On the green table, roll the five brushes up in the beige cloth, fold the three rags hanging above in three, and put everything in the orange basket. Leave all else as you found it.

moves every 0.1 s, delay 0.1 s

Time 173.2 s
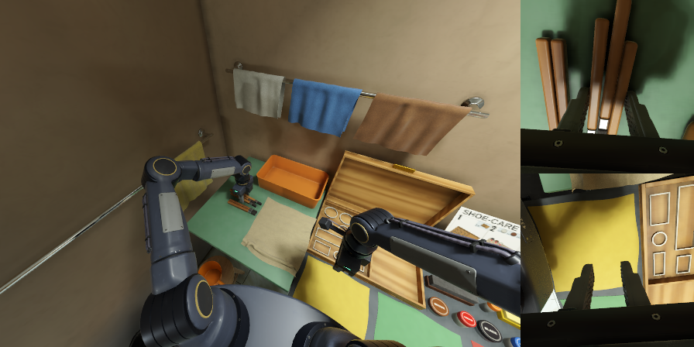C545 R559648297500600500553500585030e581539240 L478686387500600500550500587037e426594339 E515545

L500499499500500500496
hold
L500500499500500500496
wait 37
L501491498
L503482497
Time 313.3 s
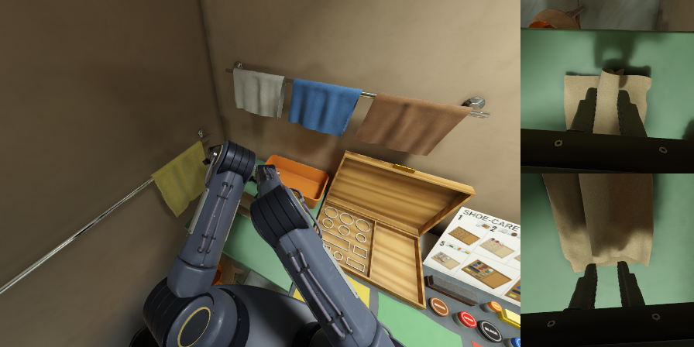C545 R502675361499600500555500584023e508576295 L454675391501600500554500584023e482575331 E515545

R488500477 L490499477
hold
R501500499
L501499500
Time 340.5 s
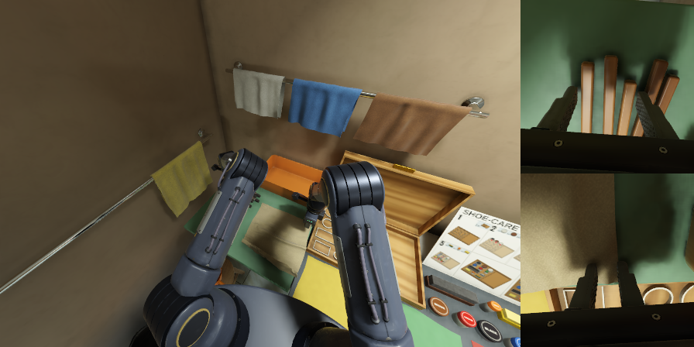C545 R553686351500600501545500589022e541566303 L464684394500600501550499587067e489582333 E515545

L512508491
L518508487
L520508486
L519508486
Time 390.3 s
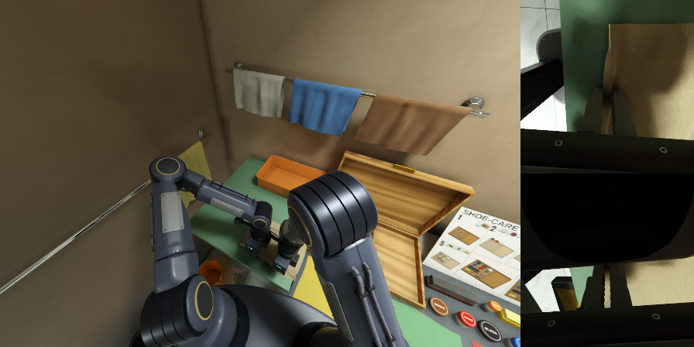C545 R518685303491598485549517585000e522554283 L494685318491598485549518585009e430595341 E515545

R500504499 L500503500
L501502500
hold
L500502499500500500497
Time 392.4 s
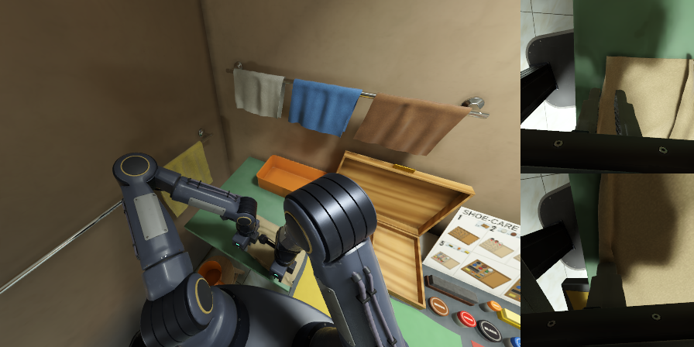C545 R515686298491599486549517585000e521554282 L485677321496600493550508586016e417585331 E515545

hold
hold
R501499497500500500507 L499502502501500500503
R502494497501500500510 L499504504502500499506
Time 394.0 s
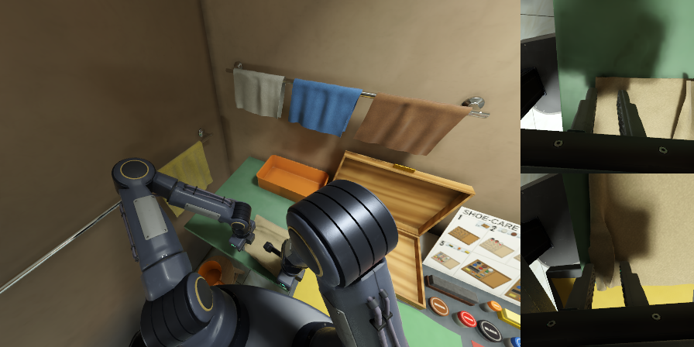C545 R523684295499600500550501587028e521550275 L482684325500600500550500587022e414589331 E515545

R501504499 L501503499
R500504499 L501503499
R500505499 L501503499
R501505499 L501503499
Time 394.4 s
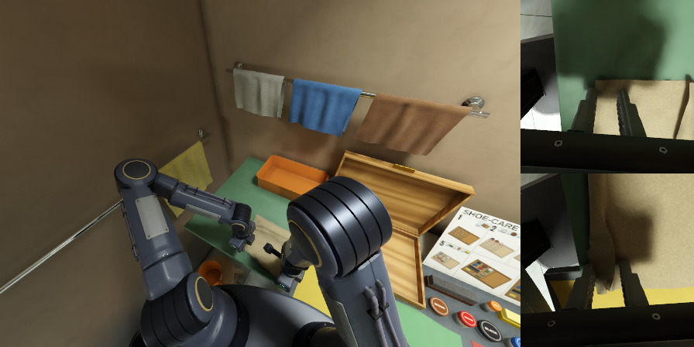C545 R523686295499600500550500587028e521551277 L482686325500600500550500587022e414590332 E515545

L501502499
hold
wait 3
R500503499500500500493 L500502499500500500493
hold
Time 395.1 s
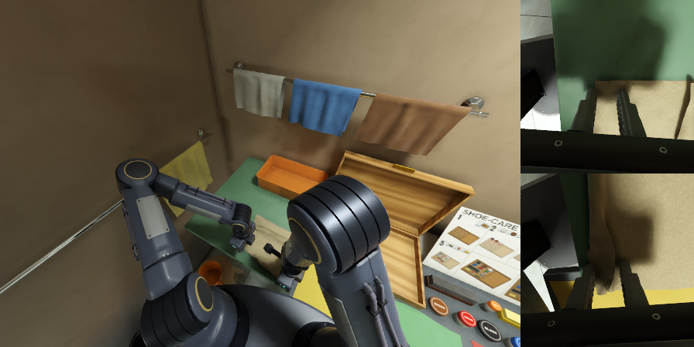C545 R523686296499600500550500587028e521551278 L482686325500600500550500587022e414591332 E515545

hold
R500503499500500500504 L501502499500500500504
R500503499500500500504 L501502499500500500495
R501503499500500500504
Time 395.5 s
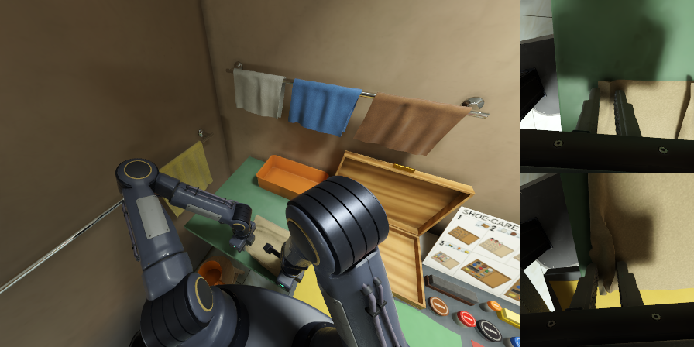C545 R523686296499600500550500587021e521551278 L482686325499600500550501587015e414591332 E515545

hold
hold
hold
hold
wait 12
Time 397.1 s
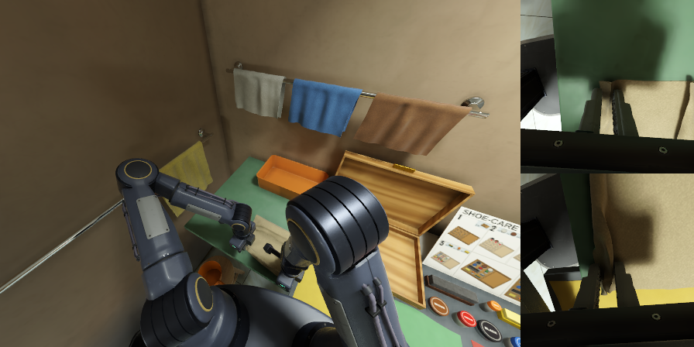C545 R523686296499600500550500587015e521551278 L482686325499600499550501587011e414590332 E515545

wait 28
R501503499500500500504 L501502500500500500496
hold
L501502499500500499496
hold
L500502499500500500497
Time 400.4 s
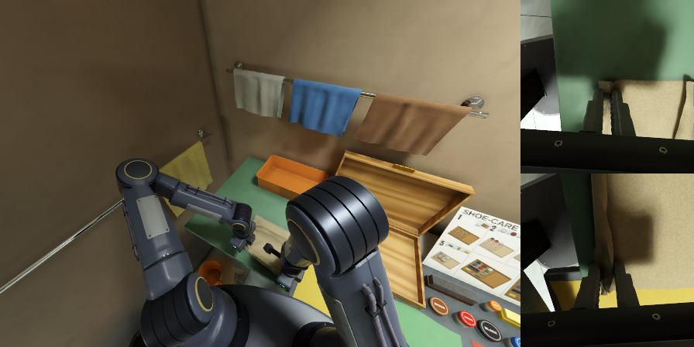C545 R523686296499600500550500587015e521551278 L482686325500600499550501587007e414590332 E515545

R501503499500500500504
hold
R501503499500500500504
L500504499500500500497
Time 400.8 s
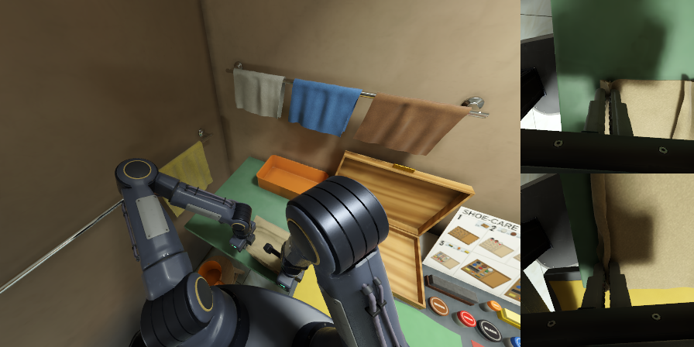C545 R523686296499600500550500587005e521551278 L482686325500600499550501587004e414590332 E515545

R501503499500500500504
hold
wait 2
L499503500501500500504
hold
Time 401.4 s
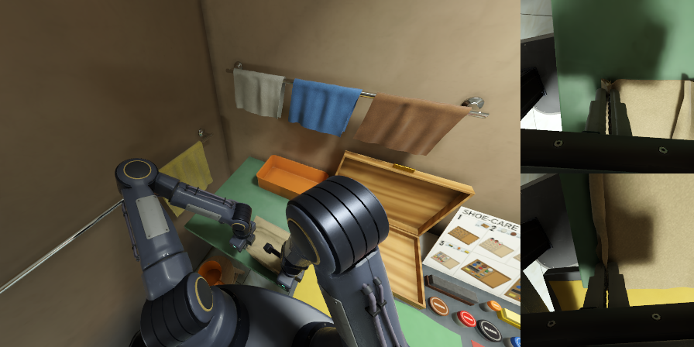C545 R523686296499600500550500587002e521551278 L483686325500600499550501586003e414590332 E515545

hold
hold
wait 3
R501499499 L500500500
R501495500 L500497500
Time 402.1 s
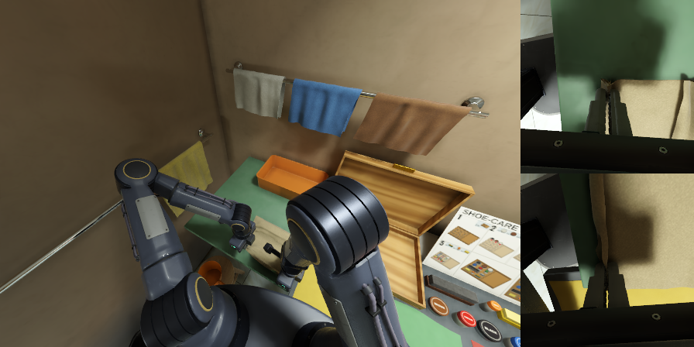C545 R523686296499600500550500587002e521551278 L483686325500600500550500586003e414590332 E515545

R501490500 L501493501e499499499
R501487500e497492485 L502490501
R502486501e497493483 L502489501
R502486502e499493484 L502488501
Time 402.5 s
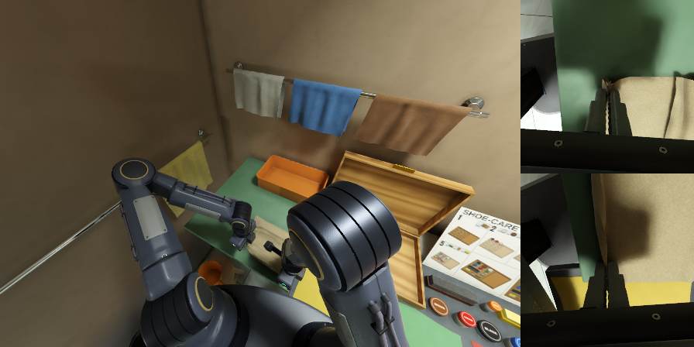C545 R523681296499600500550500587002e520548272 L483682326500600500550500586003e414588331 E515545

R503484503e501492483 L503486502
R504482504e502492483 L504485504
R505480506e504492482 L504483506
R506479508e505492484 L505482507
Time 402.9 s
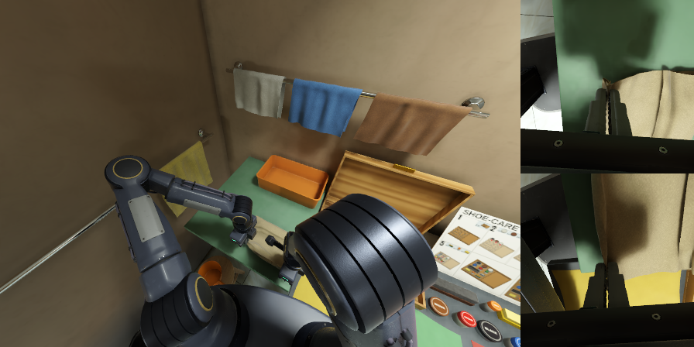C545 R524675298499600500550500587002e521546266 L484677327500600500550500586003e413585329 E515545

R507480510e505493487 L506483507
R508480511e506494490 L506484509
R508482512499500501500e508496495 L506485510498499501500
R508483513498500501500 L507485511497499502500
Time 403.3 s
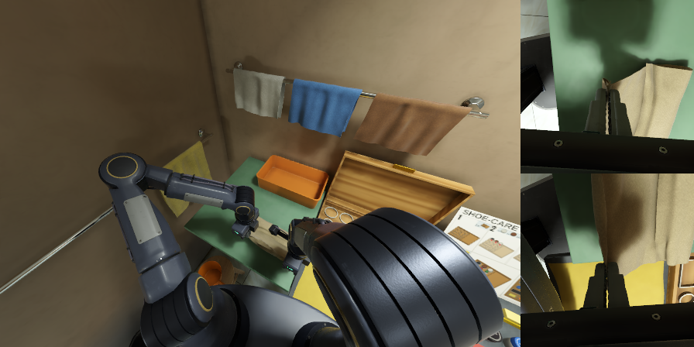C545 R527666303499600500550501587002e524543260 L486670331500600500550500587003e414582328 E515545

R510484515498500501500 L509486512497500502500
R511485517498500501500 L510487514498500502500
R512488517497500502500 L510490514498500502500
R512491518497500502500 L510493515498500502500
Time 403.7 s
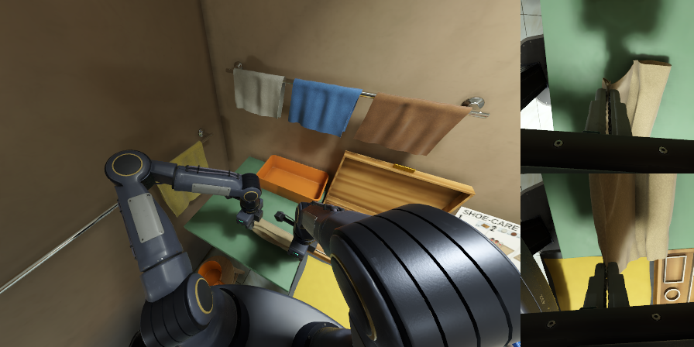C545 R531660310497600496550505587002e528541261 L490664337497600495550505587003e417581329 E515545

R512496518497500502500 L509497515497500502500
R512499518497500502500 L509499515496500502500
R512500519496500502500 L510499516496500502500
R512500520496500502500e503509525 L511500516497500502500
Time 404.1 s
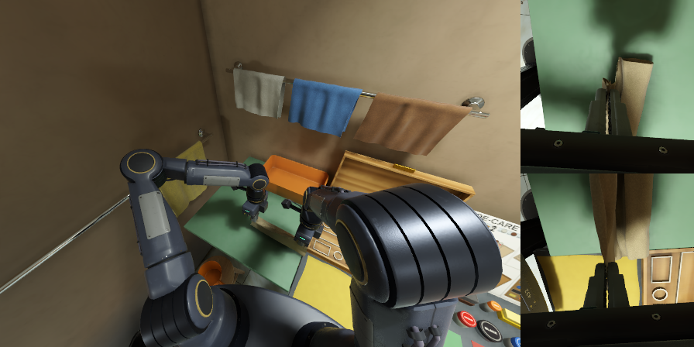C545 R536658318494599491550511586002e531543268 L493663344494599490549512586003e422583333 E515545

R512499519496500503500e503510524 L510500515497500502500e515512512
R511499517496500503500e506510522 L509500514496500503500
R510501515496500503500e507511522 L508500512495500503500
R509503514495500503500 L507501511495500503500
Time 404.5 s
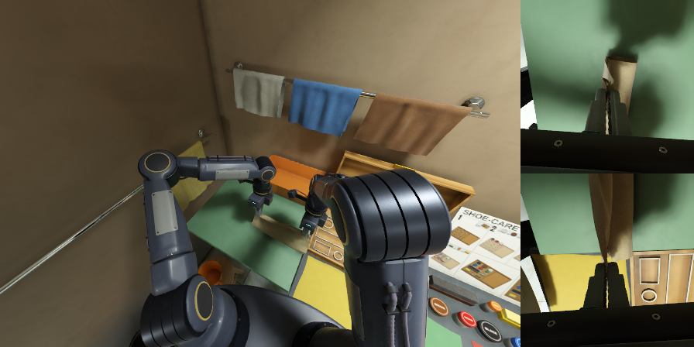C545 R540658326490598485549518585002e533547277 L497663350491598484549518585003e429588338 E515545

R509505513495500503500 L507504510495500503500
R508507513495500503500 L506506510495500503500
R507508511495500503500 L506506508495500503500
R507508510495500503500 L505506507495500503500
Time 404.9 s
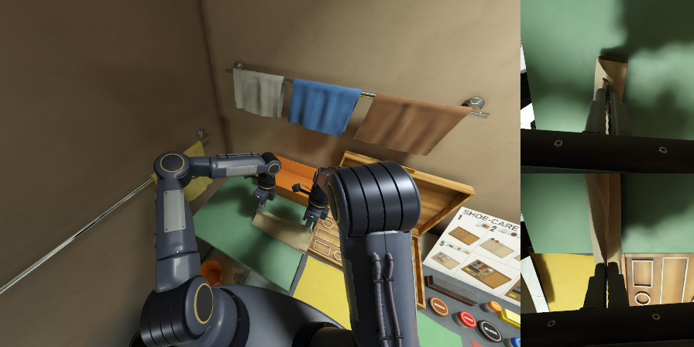C545 R544661332486596477548527584002e536552287 L500665355487596476548527583003e435592341 E515545

R506509509495500503500 L505506507496500503500
R505509508496500503500 L504506506496500503500
R505509507496500503500 L504507505496500503500
R505509506496500502500 L504508504496500502500
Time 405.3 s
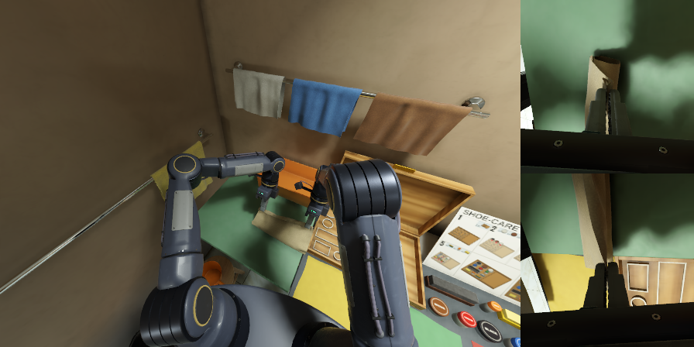C545 R546665336482594470546535582002e539558295 L502668358483594470547535581003e441596344 E515545

R504510506496500502500 L503508504496500502500
R503510505497500502500 L502507504497500502500
R503510504498500502500 L503507503498500502500
R503510503 L502507502
